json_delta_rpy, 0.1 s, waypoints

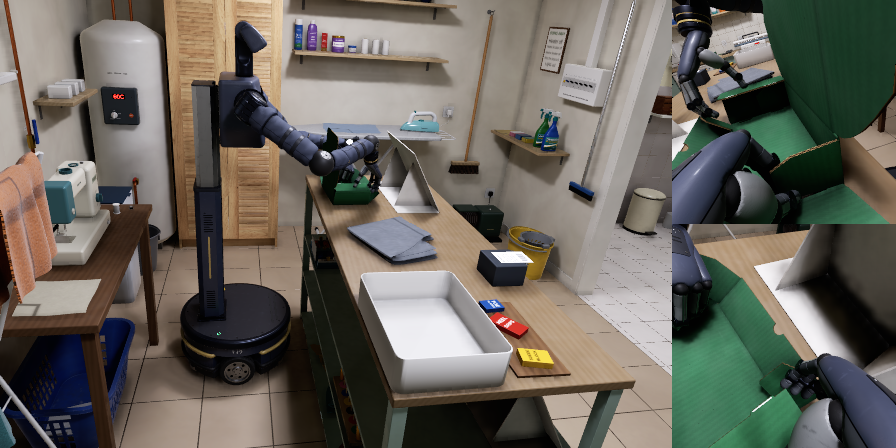R 553 -102 77, -39 2 -92, 81 48 -33, 73, tips 16 1 124, 21 89 126, 4 90 125, -12 92 121, -27 94 108. L 479 110 19, -41 -21 -89, -6 98 -20, 0, tips 18 -39 124, 21 -51 125, 4 -52 123, -11 -40 115, -27 -49 110. Base. Camera 2 -2078 769, 20 90 -40, 98 -19 7

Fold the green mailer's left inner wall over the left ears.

{"right": {"position": {"x": 16.4, "y": -27.2, "z": 5.1}, "rotation": {"roll": 0.5, "pitch": 3.3, "yaw": 0.0}, "grip": 0.73, "thumb": {"thumb_x": -0.9, "thumb_y": 2.9, "thumb_z": 0.3}, "index": {"index_x": 0.0, "index_y": -0.8, "index_z": 0.0}, "middle": {"middle_x": 0.0, "middle_y": 0.1, "middle_z": 0.0}, "ring": {"ring_x": 0.0, "ring_y": 0.2, "ring_z": 0.0}, "little": {"little_x": 0.0, "little_y": -0.5, "little_z": -0.4}}, "left": {"position": {"x": -1.6, "y": 4.0, "z": -21.7}, "rotation": {"roll": 0.9, "pitch": 2.4, "yaw": 0.3}, "grip": 0.01, "thumb": {"thumb_x": -0.5, "thumb_y": -19.2, "thumb_z": -7.6}, "index": {"index_x": -1.2, "index_y": 10.8, "index_z": -4.8}, "middle": {"middle_x": 0.1, "middle_y": 5.2, "middle_z": -1.5}, "ring": {"ring_x": -1.9, "ring_y": -8.6, "ring_z": 6.0}, "little": {"little_x": -0.1, "little_y": 0.3, "little_z": 0.0}}}
